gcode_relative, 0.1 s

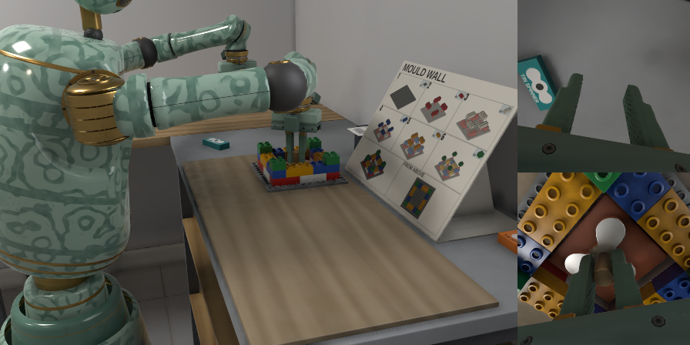R 568 -33 51, -1 0 -100, 74 -67 -1, 17. L 561 366 115, 0 -1 -100, 99 -14 1, 41. Base. Camera 63 -1149 459, 32 88 -34, 93 -35 -3

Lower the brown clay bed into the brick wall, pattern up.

T1 G91 G1 X0.2 Y-0.3 Z-0.4 A0.0 B0.0 C0.0 S41.1
